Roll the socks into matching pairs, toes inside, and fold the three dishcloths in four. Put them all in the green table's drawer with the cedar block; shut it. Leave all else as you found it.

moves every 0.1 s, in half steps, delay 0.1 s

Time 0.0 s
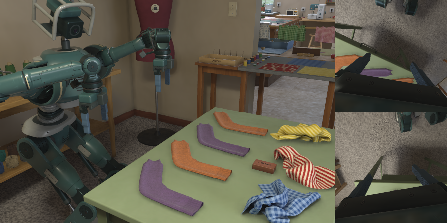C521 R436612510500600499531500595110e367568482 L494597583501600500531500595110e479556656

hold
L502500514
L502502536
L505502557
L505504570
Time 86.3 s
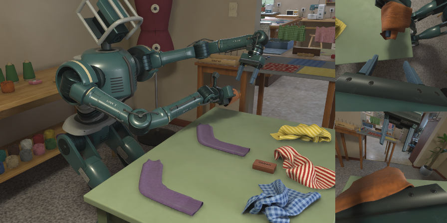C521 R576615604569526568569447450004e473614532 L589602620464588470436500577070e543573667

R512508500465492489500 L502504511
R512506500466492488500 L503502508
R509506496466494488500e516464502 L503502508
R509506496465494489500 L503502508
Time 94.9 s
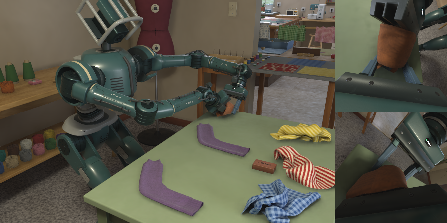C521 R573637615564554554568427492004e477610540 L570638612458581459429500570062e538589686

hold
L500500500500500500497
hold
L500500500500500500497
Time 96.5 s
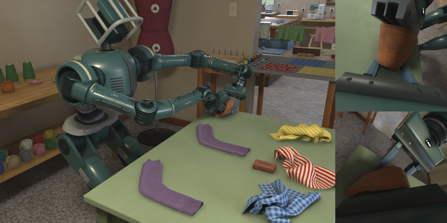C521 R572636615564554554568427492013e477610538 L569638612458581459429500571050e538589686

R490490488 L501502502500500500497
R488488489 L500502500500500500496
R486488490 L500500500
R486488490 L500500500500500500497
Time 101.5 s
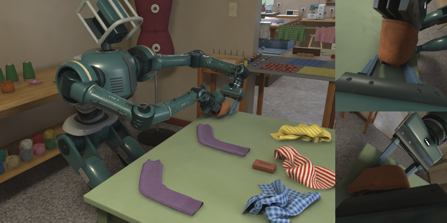C521 R566637613564554554568427492013e474612533 L565638611458581459429500571066e537589688

R500502500
L499500498
hold
hold
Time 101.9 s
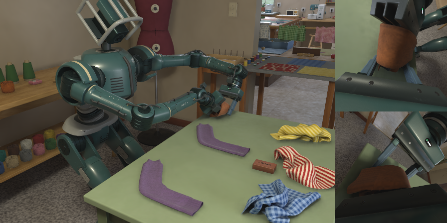C521 R566637613564554554568427492013e474612533 L564638610458581459429500571066e536589689

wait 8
L500500500500500500497
L500500500500500500496
L500500500500500500497
hold
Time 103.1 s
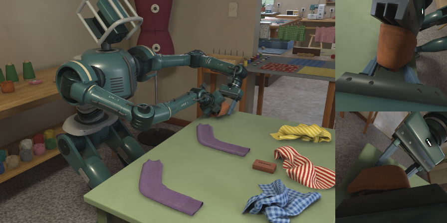C521 R566637613564554554568427492013e474612533 L564638610458581459429500571060e536589689

L500500500500500500497
hold
L500500500500500500497
hold
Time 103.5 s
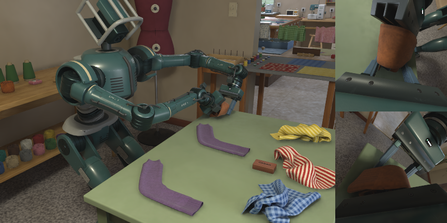C521 R566637613564554554568427492013e474612533 L564638610458581459429500571054e536589689

L500500500500500500497
hold
L498500501500500500497
hold
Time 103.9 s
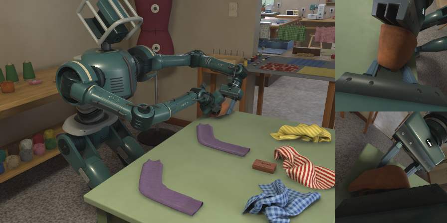C521 R566637613564554554568427492013e474612533 L564638610458581459429500571049e536589689

L498500501500500500497
hold
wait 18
L500500500
L502502499
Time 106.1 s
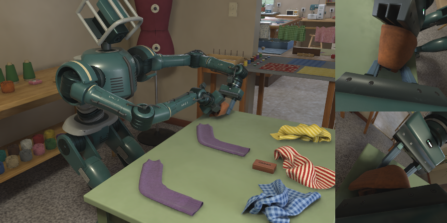C521 R566637613564554554568427492012e474612533 L564638610458581459429500571048e536589689

L502502496
L502500496
hold
L503500498
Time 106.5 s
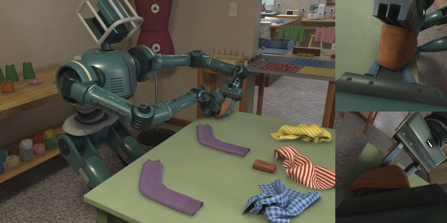C521 R566637613564554554568427492012e474612533 L564638610458581459429499571047e537589688

hold
R497498499
R494496499
R494494499
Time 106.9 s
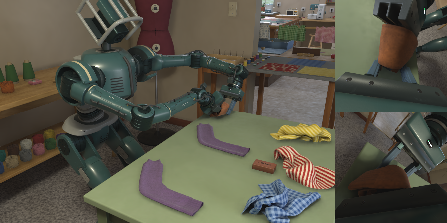C521 R566637612564554554568427492012e474612533 L564638609458581459430500571047e537590688

R493494497 L502500499499500498497
R491494497
R491492497
R491492497 L503500501500498500497
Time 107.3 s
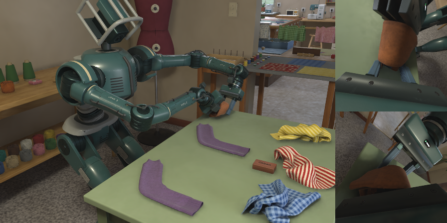C521 R565636611565554554568427492013e474612531 L564638609458581459430500571045e537590688

R490492495
R488492496 L502500499500498500497
R491492497 L502500499
R492494498 L502500499499500498497
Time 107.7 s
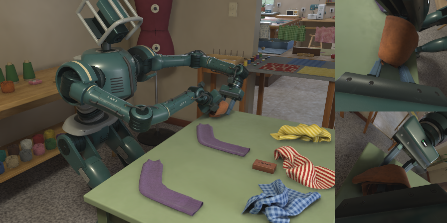C521 R564635610565554554568427492013e473612529 L564638609458581459430499571040e537590688

R492494498
R492496498 L502500499500500500497
hold
L500500500500500500497
